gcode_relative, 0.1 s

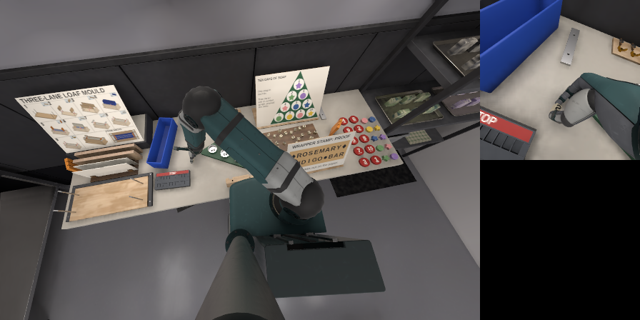R 359 430 34, -43 32 -85, 89 -2 -46, 5, tips 15 32 124, 16 60 125, 7 44 63. Base. Head -3 68. Camera -3 171 893, 37 -2 -93, -5 -100 0

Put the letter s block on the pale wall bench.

G91 G1 X0.0 Y-0.1 Z-3.5 A0.0 B0.0 C0.0 S0.0
